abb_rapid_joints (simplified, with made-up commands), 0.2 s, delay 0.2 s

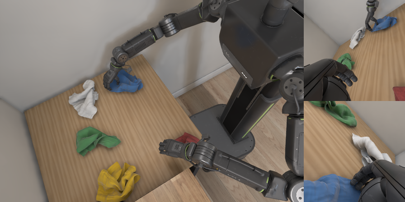R joints 32 42 -34 68 58 -45 -12, 599 -343 833, 2 1 -100, 96 29 2, 37, tips 12 14 105, 18 64 105, 4 64 105, -10 64 103, -24 66 92. L joints 30 56 -47 118 57 -47 1, 467 145 942, 12 -13 -98, -66 73 -17, 50, tips 13 -8 105, 18 -71 105, 4 -71 105, -11 -71 102, -23 -73 92. Torso joints 793. Base. Camera 567 368 1802, -11 -48 -87, -92 38 -9
T_ROB_R: MoveAbsJ [32.0,42.0,-34.4,68.3,58.3,-44.9,-12.0], v10, fine, tool0;
T_ROB_R: g_MoveTo 37.0;
T_ROB_R: Set_thumb [12.2,14.4,104.5];
T_ROB_R: Set_index [17.7,64.1,105.3];
T_ROB_R: Set_middle [3.7,63.9,105.2];
T_ROB_R: Set_ring [-10.5,64.4,102.6];
T_ROB_R: Set_little [-23.5,65.7,91.7];
T_ROB_L: MoveAbsJ [29.7,55.7,-47.3,118.3,57.3,-46.6,1.5], v10, fine, tool0;
T_ROB_L: g_MoveTo 49.8;
T_ROB_L: Set_thumb [12.6,-8.3,104.6];
T_ROB_L: Set_index [17.7,-70.7,105.5];
T_ROB_L: Set_middle [3.6,-70.7,105.2];
T_ROB_L: Set_ring [-10.7,-71.4,102.0];
T_ROB_L: Set_little [-23.1,-72.8,91.6];
Set_torso [792.6];
Set_base [0.0,0.0,0.0];

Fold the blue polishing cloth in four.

T_ROB_R: MoveAbsJ [31.8,41.7,-34.5,67.6,58.4,-44.4,-12.5], v20, fine, tool0;
T_ROB_R: g_MoveTo 0.0;
T_ROB_R: Set_thumb [15.6,49.0,92.9];
T_ROB_R: Set_index [16.7,46.3,101.3];
T_ROB_R: Set_middle [3.7,53.8,102.7];
T_ROB_R: Set_ring [-10.5,57.6,102.6];
T_ROB_R: Set_little [-23.1,59.4,91.7];
T_ROB_L: MoveAbsJ [29.8,55.6,-47.3,118.2,57.3,-46.7,1.4], v10, fine, tool0;
T_ROB_L: g_MoveTo 49.9;
T_ROB_L: Set_thumb [12.9,-8.5,104.6];
T_ROB_L: Set_index [17.5,-70.1,105.5];
T_ROB_L: Set_middle [3.6,-70.5,105.1];
T_ROB_L: Set_ring [-10.8,-70.6,101.8];
T_ROB_L: Set_little [-22.8,-72.4,91.7];
Set_base [-0.1,0.0,0.0];
